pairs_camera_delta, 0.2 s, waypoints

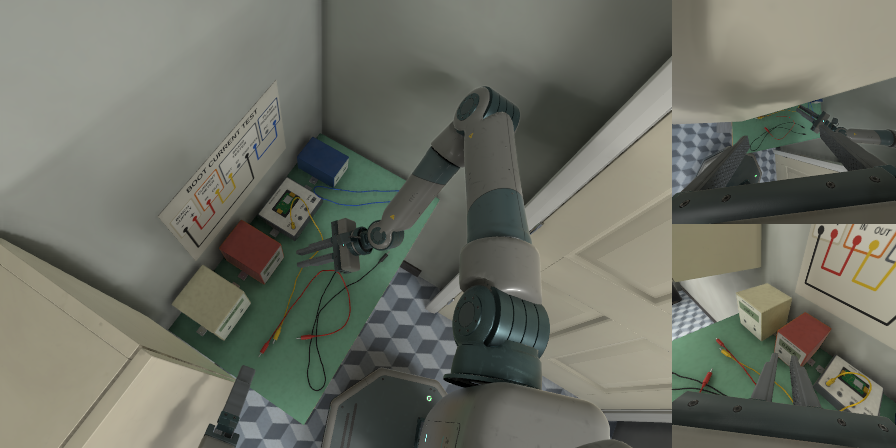R -89 91 1203, -80 26 55, -7 -94 34, 22. L -175 308 767, 6 -30 95, 39 -87 -30, 128. Base. Camera 1311, 3 -38 -92

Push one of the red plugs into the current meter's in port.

R: position x=-20 y=+44 z=-14 rotation rx=+0.7 ry=-3.1 rz=-12.8 | L: position x=+0 y=+0 z=+0 | base forward=+0 left=+0 turn_left=+0.0
